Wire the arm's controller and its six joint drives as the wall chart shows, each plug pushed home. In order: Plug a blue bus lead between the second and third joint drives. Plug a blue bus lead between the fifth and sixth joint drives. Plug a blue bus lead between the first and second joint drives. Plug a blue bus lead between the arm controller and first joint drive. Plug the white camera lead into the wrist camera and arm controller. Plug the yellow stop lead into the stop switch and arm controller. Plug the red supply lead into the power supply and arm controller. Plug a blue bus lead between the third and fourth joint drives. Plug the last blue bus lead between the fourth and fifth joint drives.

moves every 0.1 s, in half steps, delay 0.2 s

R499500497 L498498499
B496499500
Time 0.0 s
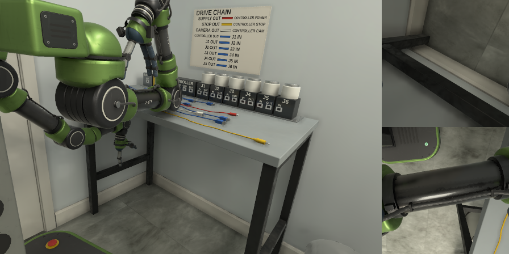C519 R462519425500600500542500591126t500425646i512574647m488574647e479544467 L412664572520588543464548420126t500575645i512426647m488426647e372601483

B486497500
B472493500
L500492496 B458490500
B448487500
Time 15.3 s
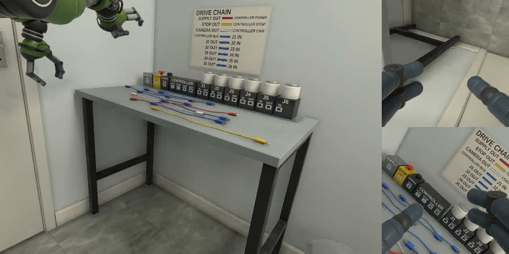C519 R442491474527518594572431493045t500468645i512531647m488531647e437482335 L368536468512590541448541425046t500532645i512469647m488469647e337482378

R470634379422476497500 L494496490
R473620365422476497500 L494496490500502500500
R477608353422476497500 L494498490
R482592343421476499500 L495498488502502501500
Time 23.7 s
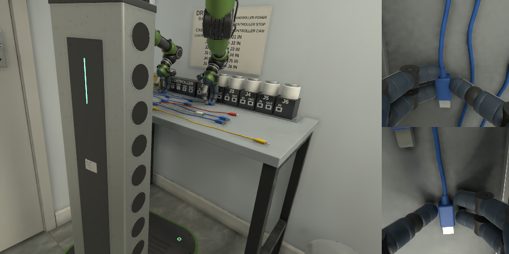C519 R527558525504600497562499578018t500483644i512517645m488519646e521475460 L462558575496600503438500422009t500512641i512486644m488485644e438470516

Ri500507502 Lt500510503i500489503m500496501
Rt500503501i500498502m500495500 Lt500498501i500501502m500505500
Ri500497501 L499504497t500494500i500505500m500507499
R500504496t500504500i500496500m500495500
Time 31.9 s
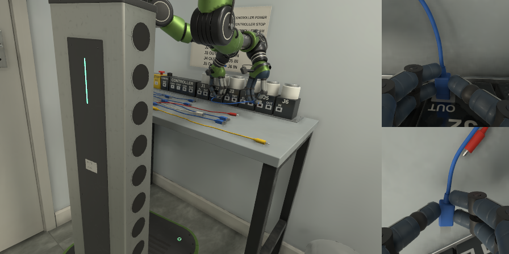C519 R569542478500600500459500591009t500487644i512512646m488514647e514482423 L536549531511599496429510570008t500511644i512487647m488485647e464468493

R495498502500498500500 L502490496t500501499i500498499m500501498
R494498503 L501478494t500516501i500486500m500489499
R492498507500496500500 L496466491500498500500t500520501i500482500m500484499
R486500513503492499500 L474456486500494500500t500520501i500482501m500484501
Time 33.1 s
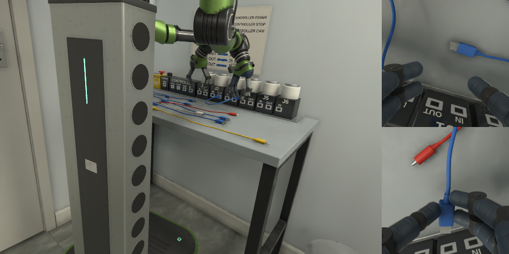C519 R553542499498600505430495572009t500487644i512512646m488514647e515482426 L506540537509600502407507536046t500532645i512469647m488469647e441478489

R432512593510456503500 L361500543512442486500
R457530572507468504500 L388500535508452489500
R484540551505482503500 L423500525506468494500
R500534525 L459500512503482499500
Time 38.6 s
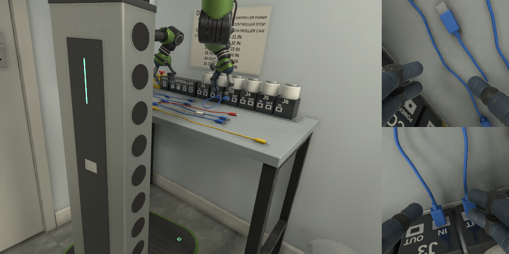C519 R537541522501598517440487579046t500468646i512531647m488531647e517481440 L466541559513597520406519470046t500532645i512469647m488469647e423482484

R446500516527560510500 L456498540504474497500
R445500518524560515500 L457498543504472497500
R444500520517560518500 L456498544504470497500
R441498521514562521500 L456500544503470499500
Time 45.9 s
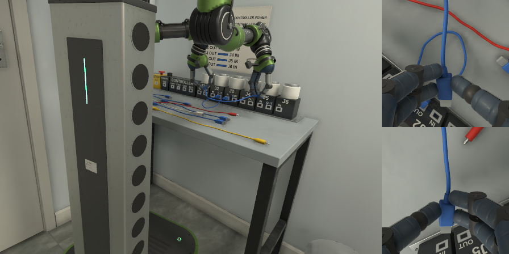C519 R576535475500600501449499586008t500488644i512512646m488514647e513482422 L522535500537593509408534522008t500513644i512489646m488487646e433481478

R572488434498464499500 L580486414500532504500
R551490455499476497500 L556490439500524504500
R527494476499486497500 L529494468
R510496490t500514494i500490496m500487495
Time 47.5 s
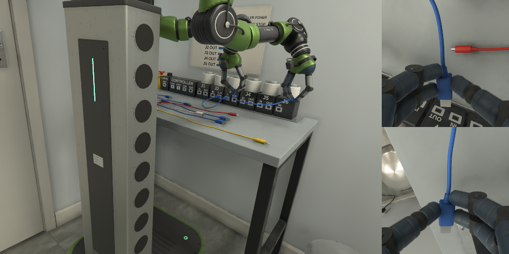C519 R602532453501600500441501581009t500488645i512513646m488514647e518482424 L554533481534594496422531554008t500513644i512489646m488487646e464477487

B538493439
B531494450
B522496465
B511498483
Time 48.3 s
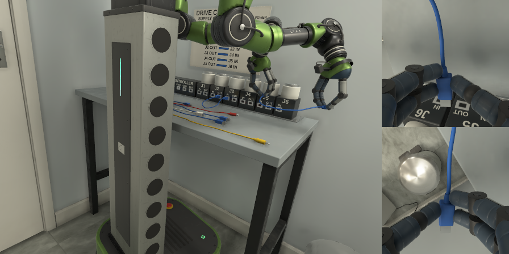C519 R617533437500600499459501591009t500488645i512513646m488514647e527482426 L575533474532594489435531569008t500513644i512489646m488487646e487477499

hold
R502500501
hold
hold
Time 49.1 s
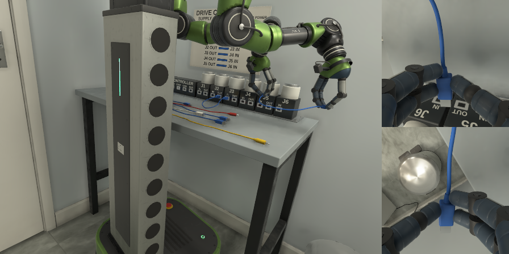C519 R617533437500600499459501591009t500488645i512513646m488514647e527482427 L575533474532594489435531569008t500513644i512489646m488487646e488477499

R503514504 L511516517503500511500
R506528506 L523534533508500523500
R510542510 L536554547513500534500
R512544511502500501500 L542564552516500538500
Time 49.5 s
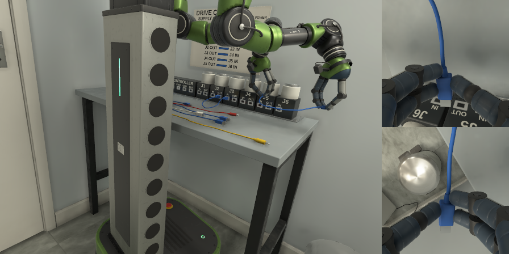C519 R617535437500600499459501591009t500488645i512513646m488514647e528482427 L577536477528596491433526570008t500513644i512489646m488487646e492475498

R509532509 L536564547512500529500
R503516504 L524556536
L507536520502500505500
L499516511
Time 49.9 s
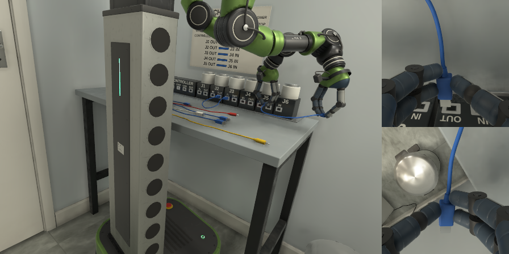C519 R620541439500600500459500591009t500488645i512513646m488514647e530482428 L583547485510599497430509571008t500513644i512489646m488487646e509466496

hold
R497498501
L498500499
hold
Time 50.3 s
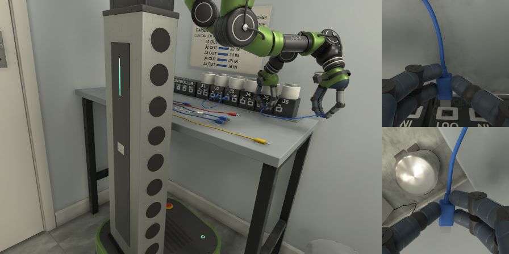C519 R619541439500600500459500591009t500488645i512513646m488514647e530482428 L583549486509600497430508571008t500513644i512489646m488487646e511465496

hold
hold
R495498502 L493498501
hold
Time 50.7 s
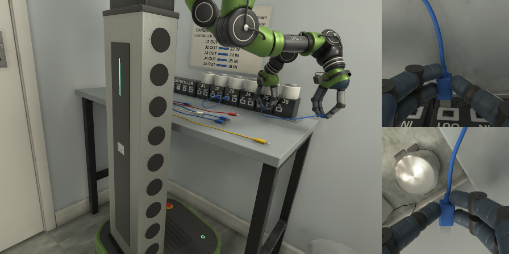C519 R619541439500600500459500591009t500488645i512513646m488514647e530482428 L584549486509600497430508571008t500513644i512489646m488487646e511465496

hold
hold
hold
L503500506502500501500
L509500514
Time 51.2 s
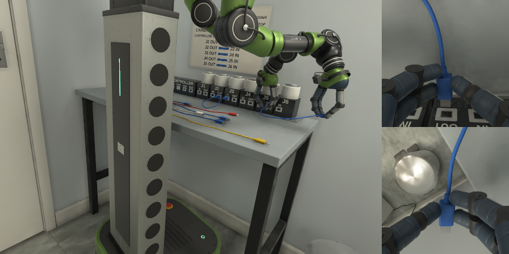C519 R619541439500600500459500591009t500488645i512513646m488514647e530482428 L583549486509600498430508571008t500513644i512489646m488487646e511465496

L509500516
L509500516
L507500513
L508498511
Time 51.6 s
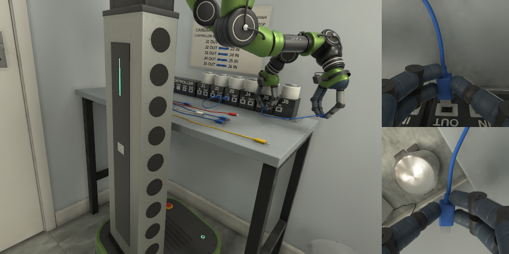C519 R619541439500600500459500591009t500488645i512513646m488514647e530482428 L585549488509600498430507571008t500513644i512489646m488487646e513463496

L506498510
L504498509
L504498509
hold
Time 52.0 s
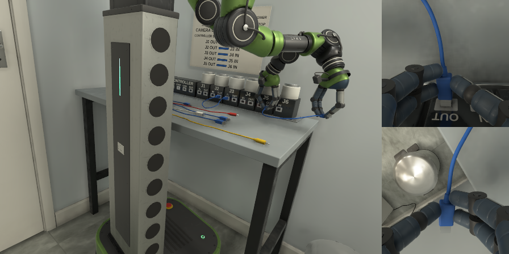C519 R619541439500600500459500591009t500488645i512513646m488514647e530482428 L586549490509600498430507571008t500513644i512489646m488487646e515462497

hold
hold
hold
hold
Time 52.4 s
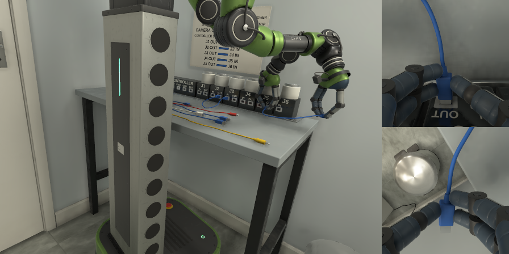C519 R619541439500600500459500591009t500488645i512513646m488514647e530482428 L586549490509600498430507571008t500513644i512489646m488487646e515462497

L502498505
L504498509
L507496513
L509496516
L511498517
L513498518
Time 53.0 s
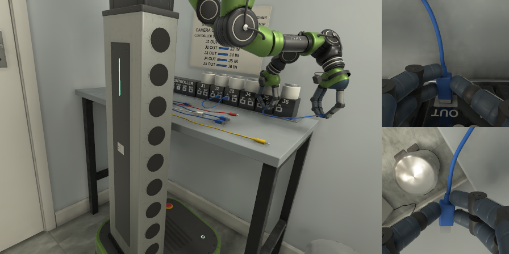C519 R619541439500600500459500591009t500488645i512513646m488514647e530482428 L587549491508600498430507571008t500513644i512489646m488487646e516462497

R499498502 L514496521
L513496518
L513498518
L512498516
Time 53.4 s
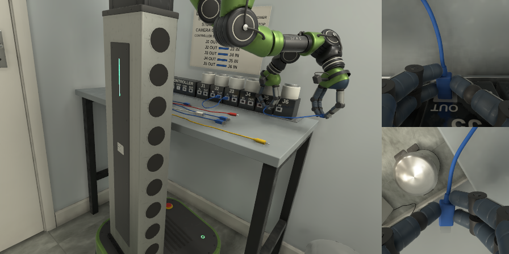C519 R619541439500600500459500591009t500488645i512513646m488514647e530482428 L587549492508600497430507571008t500513644i512489646m488487646e517461498

L509498512
L505498507
L501500503
L496500498
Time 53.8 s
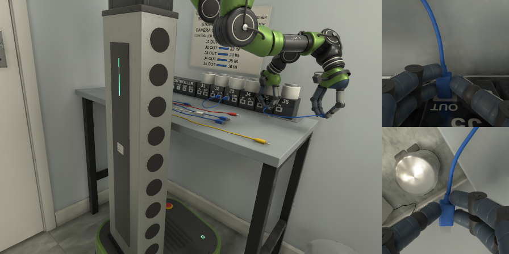C519 R619541438500600500459500591009t500488645i512513646m488514647e530482428 L587549492508600498430507571008t500513644i512488646m488487646e517461498

L496500498
hold
hold
hold
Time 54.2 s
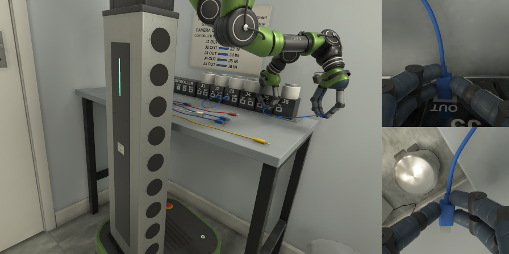C519 R619541439500600500459500591009t500488645i512513646m488514647e530482428 L587549492509600498430507571008t500513644i512489646m488487646e516462498

R496498500 L500496500t500489495i500507497m500510496
R495498502500498500500 L501490498t500501499i500497500m500499499
R495498504 L500478496t500514501i500485501m500487500
R494498506500496500500 L498466492t500518501i500481501m500483500
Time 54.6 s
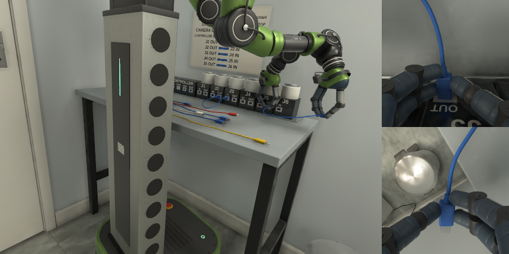C519 R619541439500600500459500591009t500488645i512513646m488514647e530482428 L587549491509600498430507571008t500513644i512489646m488486646e516462498

R490498510500494500500 L479458484498498495500t500519501i500482501m500484501
R482500517503490499500 L455458478497494489500t500510500i500490500
R470500534504484500500 L424468484493482476500t500503500i500496500m500496500
R458500548505476498500 L399482498488472467500m500499500
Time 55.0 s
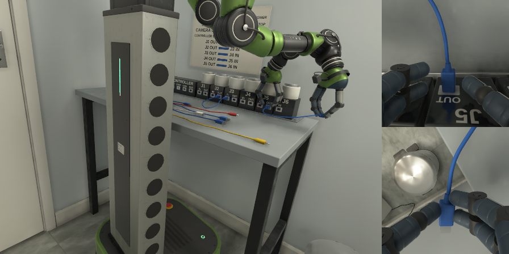C519 R618541440500600500457500590009t500488645i512513646m488514647e529482427 L586544490510599498430509570043t500531645i512471647m488471647e509466498

R447500565507468499500 L373494511483460464500
R439502576507462499500 L359498517480454469500
R435502583508458502500 L351500520479450480500
R434502585510456503500 L351502520480448487500
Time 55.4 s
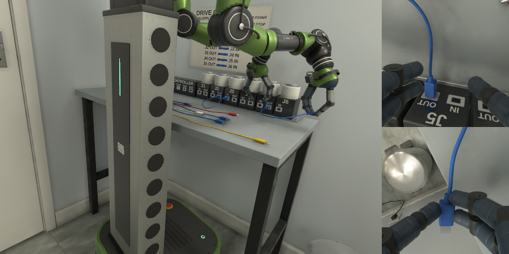C519 R612541449500600503444497583009t500488645i512513646m488514647e523482424 L570541489529596495422526557046t500532645i512469647m488469647e480479505

R434502585510456503500t500512495i500491496m500488495 L351502520480448496500
R434504585510458503500t500514494i500490496m500487495 L351502520479448500500
R437508584510458503500t500515493i500488495m500486494 L352502518480450507500
R443516581509462505500 L359502517483452511500
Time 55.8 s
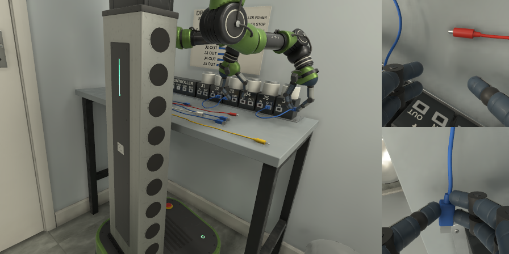C519 R601542463497600507425493566008t500488645i512512646m488514647e520481419 L546541492538592494412538528046t500532645i512469647m488469647e453482511

R466530563507472504500 L386500514487462511500
R488542543 L422500510491474509500
R501534523502494501500 L459500505495486504500
R504520509t500510496i500492497m500489496
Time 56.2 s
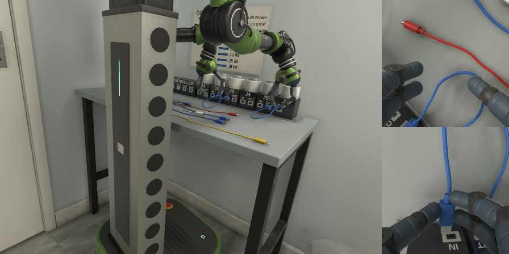C519 R592545476494599510413490549008t500488644i512512646m488514647e522481417 L523541495535594495406535500046t500532645i512469647m488469647e435479515

hold
hold
hold
hold
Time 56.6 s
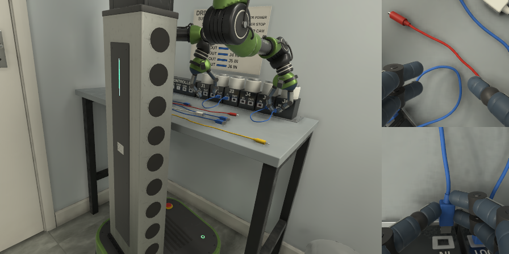C519 R593549478493599510413489548008t500488644i512512646m488514647e523481418 L520541496534594495406533495046t500532645i512469647m488469647e433479515

R503498506500502500500
R509498514499504497500 L498500499
R513498518
R513498518
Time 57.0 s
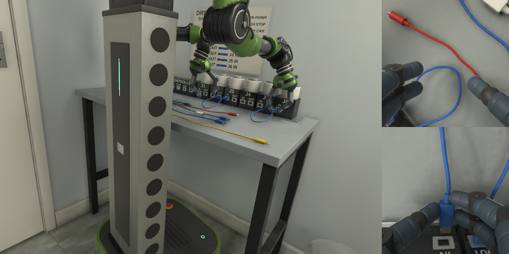C519 R593549478493599510413489548009t500488645i512512646m488514647e524481419 L520541496534594495406533496046t500532645i512469647m488469647e433479515

R512498516
R509500512
R509498509
R507498508
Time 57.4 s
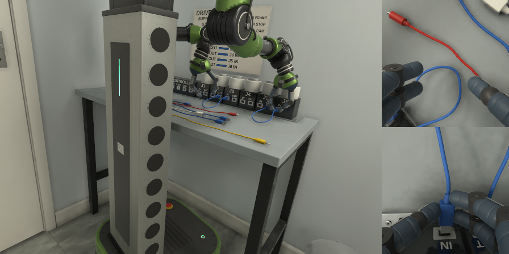C519 R595549482494599510413490549009t500488645i512513646m488514647e526482421 L520541496533594495406533496046t500532645i512469647m488469647e433479515

R505498507500500500500t500512495i500491496m500488495
Rt500513494i500490496m500487495
Rt500515493i500488495m500485494
hold
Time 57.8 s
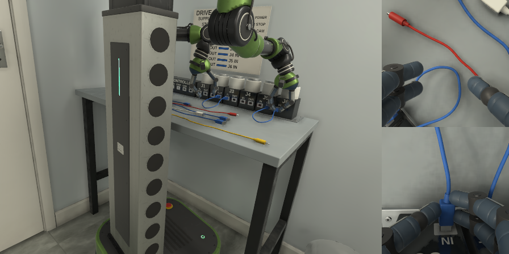C519 R596549483494599510414490549008t500488644i512513646m488514647e527482423 L520541495534594495406533496046t500532645i512469647m488469647e433479515

Rt500515494
hold
R503498504
R505498507
R506498510
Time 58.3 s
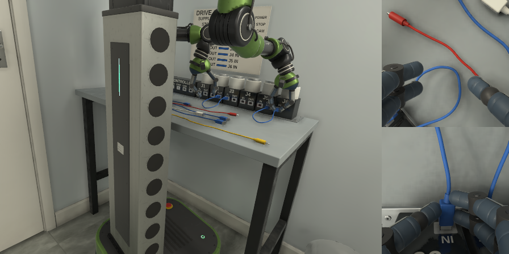C519 R596549483494599510414490549008t500488645i512513646m488514647e527482423 L520541495534594495406533496046t500532645i512469647m488469647e433479515

R509498514
R512498516
R513496518
R515496519
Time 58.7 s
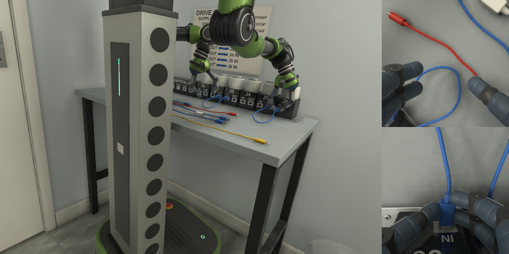C519 R597549483494599509414490549008t500488645i512513646m488514647e528482424 L520541495534594495406533496046t500532645i512469647m488469647e433479515

R515496522
R513496518
R513496518
R510496515
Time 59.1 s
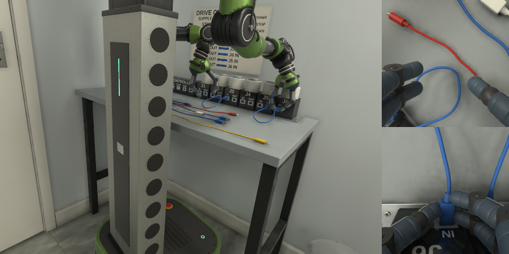C519 R598549484493599509414490549008t500488645i512513646m488514647e529482425 L520541495534594495406533496046t500532645i512469647m488469647e433479515

R506498510
R502498505 L503500504499500502500
R498500499
R496500498 L501500503
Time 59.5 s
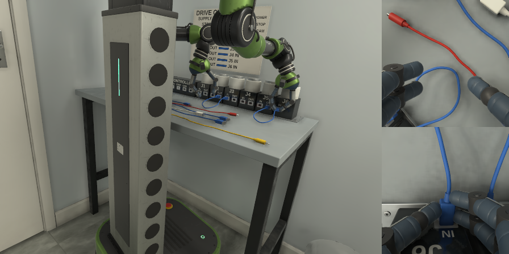C519 R597549484494599509413490549008t500488645i512513646m488514647e529482425 L520541495533594495406533496046t500532645i512469647m488469647e433479515

hold
hold
hold
R497496501t500514494i500489496m500486495 L497500501500498500500
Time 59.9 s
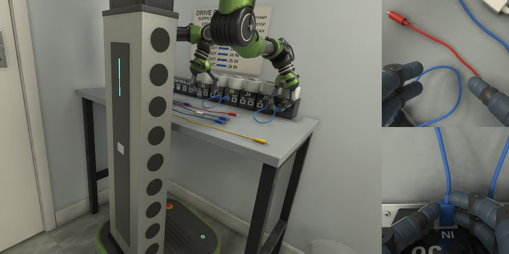C519 R597549484494599510413490549008t500488645i512512646m488514647e528482424 L520541496533594495406533495046t500532645i512469647m488469647e434479515

R496490503t500507497i500496498m500493497 L495500504500496500500
R495478502t500492500i500509500m500507499 L491500509500494500500
R492466498500502500500t500482501i500517501m500516500 L488498514502492501500
R486462488500514500500t500480501i500520501m500518500 L480498525501486503500
R477466476498530499500t500485500i500514500m500513500 L471498537503478504500
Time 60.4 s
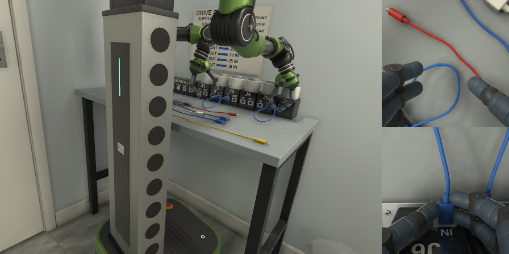C519 R597546484494599510414490549020t500481645i512518646m488518646e528482423 L519541497533594496406532493046t500532645i512469647m488469647e432479515

R467474478499546497500t500494500i500506500 L465498549502470505500
R457482483497556496500 L458498557502464505500
R447488497496562498500 L460498558503464504500
R444494506496566498500 L462498554503468504500
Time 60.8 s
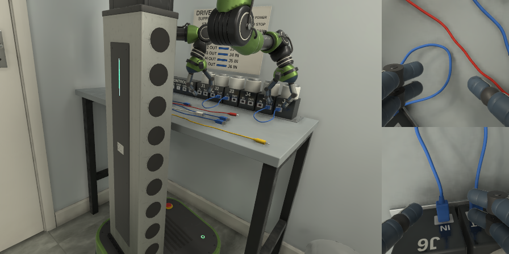C519 R592542481498599510427491567047t500467646i512531646m488531647e526482420 L514541505530595501407530479046t500532645i512469647m488469647e427477512

R441496512499566497500 L465498549501470503500
R443498513504566497500 L465498547501470503500
R444498511514562496500 L468498546501472503500
R444498511522560493500 L469498545502472501500
